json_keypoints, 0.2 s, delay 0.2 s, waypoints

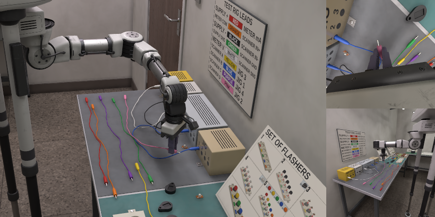R 557 -414 83, 0 -1 -100, -89 -46 0, 10. Base. Camera -253 -1430 946, 53 71 -47, 82 -58 5
{"arm": {"points": [557.3, -413.0, 202.6, 570.7, -407.1, 82.6, 544.2, -420.7, 82.7]}, "base": [0.0, 0.0, 0.000]}

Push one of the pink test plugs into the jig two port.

{"arm": {"points": [582.2, -412.4, 202.6, 589.6, -406.2, 82.6, 575.3, -420.2, 82.6]}, "base": [0.4, -0.2, 0.000]}
